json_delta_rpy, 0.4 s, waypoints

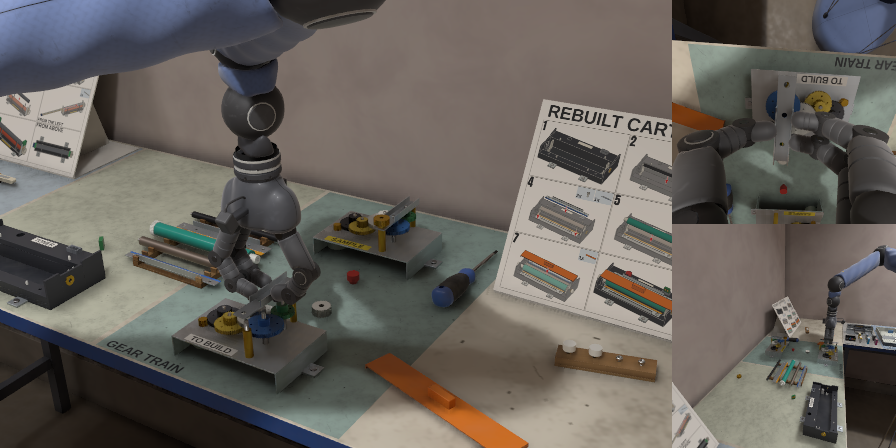R 593 -277 99, 0 0 -100, -33 94 0, 14, tips 0 -20 158, 15 17 159, -15 17 159. Base. Camera 30 -1209 727, 53 73 -44, 80 -60 -4

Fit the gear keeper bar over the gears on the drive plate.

{"arm": {"position": {"x": -1.1, "y": -0.7, "z": -3.6}, "rotation": {"roll": 0.0, "pitch": 0.1, "yaw": 0.0}, "grip": 0.00, "thumb": {"thumb_x": 0.0, "thumb_y": 10.3, "thumb_z": -4.8}, "index": {"index_x": 0.0, "index_y": -8.2, "index_z": -4.1}, "middle": {"middle_x": 0.0, "middle_y": -8.7, "middle_z": -4.0}}}
